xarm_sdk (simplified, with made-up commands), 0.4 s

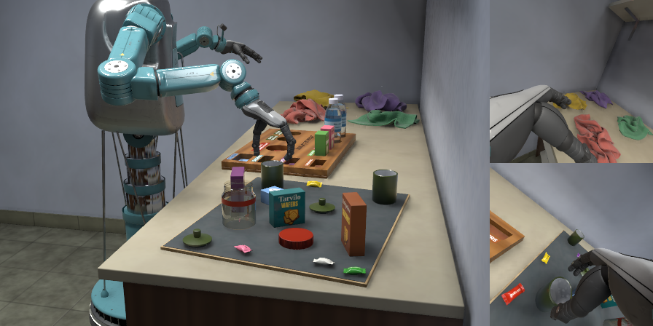R 398 -535 108, 0 0 -100, 85 -53 0, 73, tips 15 3 125, 24 91 126, 7 91 125. L 429 430 247, 71 -41 -57, -50 -86 0, 96, tips 15 12 123, 21 -106 124, 4 -106 125. Base. Camera 245 -1906 484, 6 96 -28, 100 -7 -2
right.set_servo_cartesian([397.5, -535.4, 108.3, 179.8, -0.3, 57.7])
right.set_gripper_position(644)
right.move_thumb(14.9, 3.1, 124.7)
right.move_index(23.6, 90.9, 125.9)
right.move_middle(6.8, 90.8, 125.3)
left.set_servo_cartesian([429.0, 430.1, 246.7, -179.8, -55.2, -30.4])
left.set_gripper_position(850)
left.move_thumb(15.2, 12.0, 123.1)
left.move_index(21.2, -105.7, 124.2)
left.move_middle(4.1, -106.2, 125.3)
base.move(0.0, 0.0, 0.0)

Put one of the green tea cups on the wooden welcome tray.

right.set_servo_cartesian([396.3, -537.3, 104.8, 179.9, 0.0, 57.6])
right.move_thumb(14.9, 3.2, 124.8)
right.move_index(23.5, 91.1, 125.9)
right.move_middle(6.7, 91.0, 125.3)
left.set_servo_cartesian([429.1, 430.3, 246.6, -179.8, -55.1, -30.4])
